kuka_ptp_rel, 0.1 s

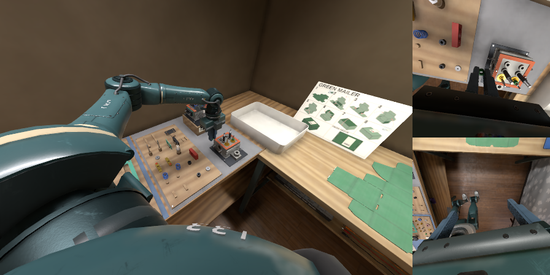R joints -13 131 40 98 -46 102 -148, 367 -310 493, 0 0 -100, 0 -100 0, 110. L joints 87 54 -101 84 -90 76 105, 509 338 127, 0 0 -100, 97 -26 0, 11. Torso joints 475. Base. Head 38 42. Camera 95 52 580, 58 46 -67, 62 -79 0

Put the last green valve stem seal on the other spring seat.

L: PTP_REL {A1 0.36, A2 -3.63, A3 0.66, A4 -3.92, A5 0.72, A6 1.09, A7 -0.37}
L: GRIP(0.4)
